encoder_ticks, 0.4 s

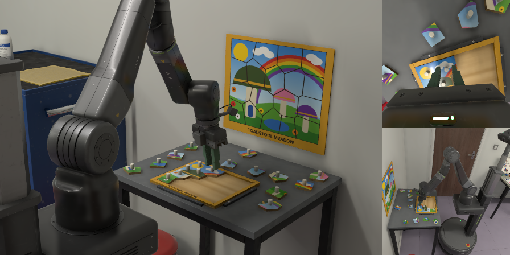R joints -13 45 99 -8 29 32, 544 28 840, 14 -4 -99, -22 -97 0, 27. Torso joints 459. Base. Camera -597 -908 1454, 70 63 -32, 67 -74 1
1903,2563,3171,1959,2377,2414,27,459,0,0,2048

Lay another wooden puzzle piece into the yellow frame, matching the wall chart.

1844,2522,3199,1990,2405,2350,27,458,0,0,2048
